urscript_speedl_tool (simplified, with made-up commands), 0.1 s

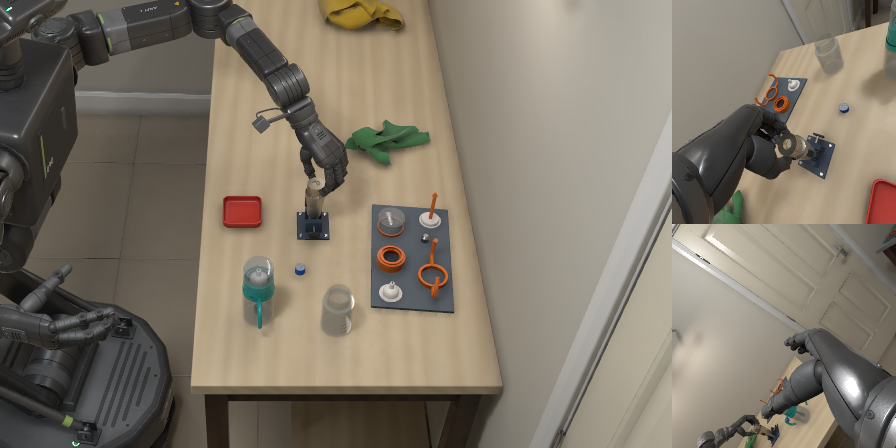R -310 1175 940, 73 -7 68, 69 3 -73, 96, tips 15 -12 123, 21 106 124, 4 106 125, -13 107 122, -28 104 102. L 58 1380 1418, 0 100 1, -79 0 62, 22, tips 8 -29 123, 22 -69 126, 4 -63 124, -12 -62 122, -27 -64 109. Base. Camera 2356, 5 73 69, 100 -7 0

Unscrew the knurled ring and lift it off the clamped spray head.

right: speedl(in_tool([0.002, -0.005, 0.006, 0.00, 0.00, 0.00]), a=5)
right: rq_move(0)
right: set_thumb([0.000, 0.000, 0.000])
right: set_index([0.000, 0.000, 0.000])
right: set_middle([0.000, 0.000, 0.000])
right: set_ring([0.000, 0.000, 0.000])
right: set_little([0.000, 0.000, 0.000])
left: speedl(in_tool([0.003, 0.003, 0.000, -0.01, 0.02, -1.91]), a=5)
left: rq_move(255)
left: set_thumb([0.010, -0.007, -0.003])
left: set_index([-0.005, 0.015, -0.001])
left: set_middle([0.002, -0.002, 0.009])
left: set_ring([0.000, 0.000, 0.000])
left: set_little([0.000, 0.000, 0.000])
set_base([0.000, 0.000, 0.00])
